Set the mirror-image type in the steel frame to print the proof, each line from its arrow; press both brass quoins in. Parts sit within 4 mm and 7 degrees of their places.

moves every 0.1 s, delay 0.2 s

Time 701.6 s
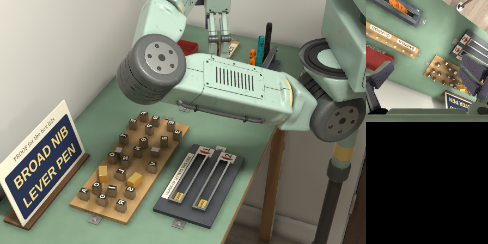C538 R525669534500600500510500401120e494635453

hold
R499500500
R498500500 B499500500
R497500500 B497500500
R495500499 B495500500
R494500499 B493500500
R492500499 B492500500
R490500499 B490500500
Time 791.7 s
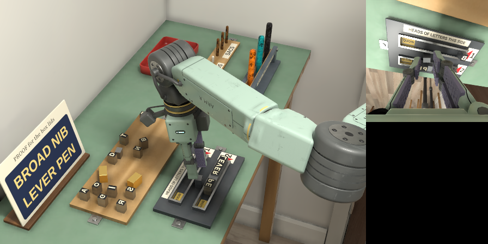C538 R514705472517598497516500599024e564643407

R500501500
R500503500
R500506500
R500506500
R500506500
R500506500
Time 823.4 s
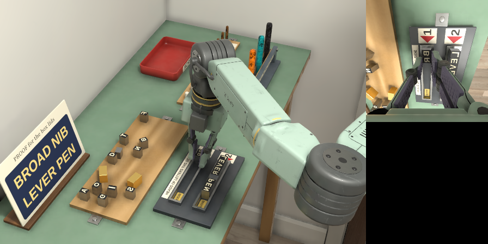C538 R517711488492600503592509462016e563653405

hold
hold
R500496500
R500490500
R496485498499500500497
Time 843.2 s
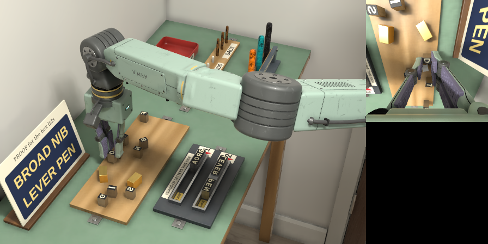C538 R470708491500600500407500537016e541638434

R507491497500516500500
R514496496499530499500
R520498494499542499500
R523500493499548499500
R524500493499551499500
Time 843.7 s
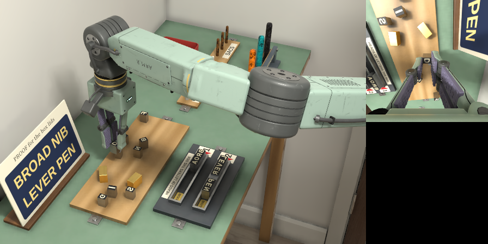C538 R474702490500600500418500558016e543636432

R524500493498551499500
R524500492498551499500
R523500492498550499500
R524501492499551499500
R523500493499550500500
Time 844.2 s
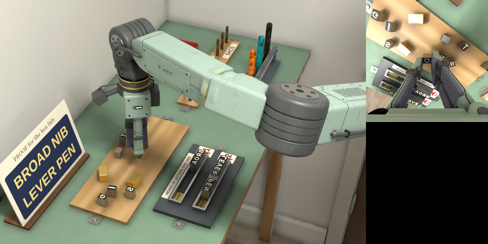C538 R486702486500600497492503600016e549637423

R524500493499550500500
R524500493499550501500
R523500493499550501500e516513481
R523500493499550501500
R523500493499550501500
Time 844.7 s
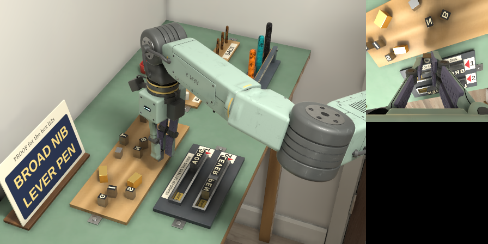C538 R498702482495600496573506568016e557641413

R523500493499550500500
R523500493500549501500
R518503494500539500500
R513506496500528500500
R506511499500515500500
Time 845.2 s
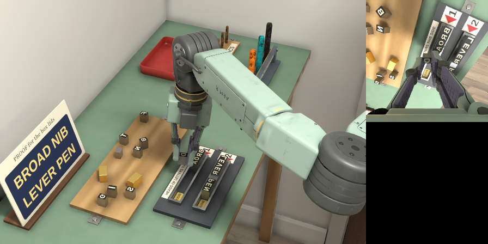C538 R510702479492600501599509487016e567648404

R502514501
R500510502
hold
hold
hold
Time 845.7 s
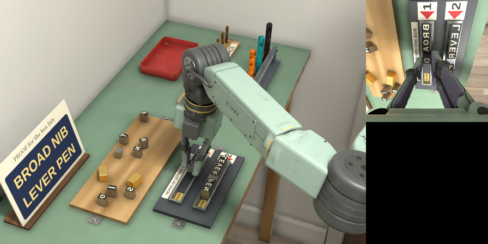C538 R513707478492600504592509462016e569653401

R500501500
R500503501500501500500
R500505501500502500500
R500506501
R500506501
R500505501
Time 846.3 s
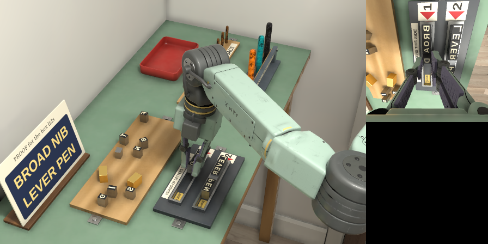C538 R513708478492600504591509461016e569653401

R500504501
R501502502
R501500503
hold
hold
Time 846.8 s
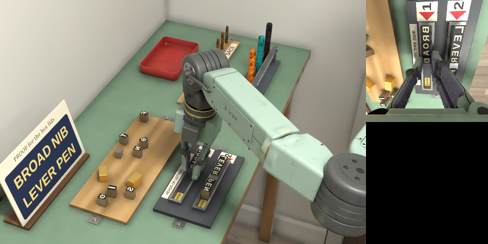C538 R513711479492600504591509460016e569654401

R500500500500500500510
R500500500500500500507
hold
hold
hold
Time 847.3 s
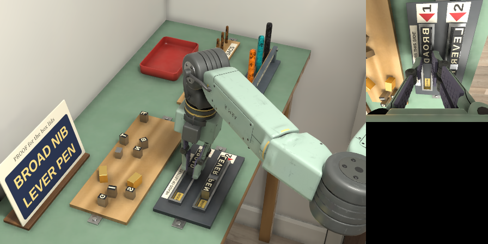C538 R513711479492600503591509460023e568654402

R500494500
R499487500500501500500
R492484503500507500500
R483485507499516499500
R468490513498530498500
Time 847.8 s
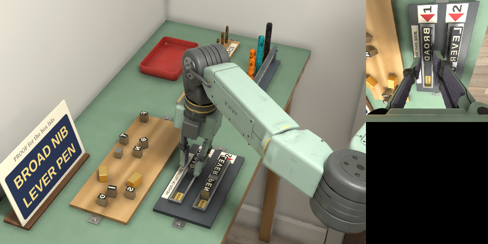C538 R513707479492600504591509459023e568653402

R455496517498543498500
R447500520498550498500
R445501520497551499500
R446500521497551500500
R448501520497550500500
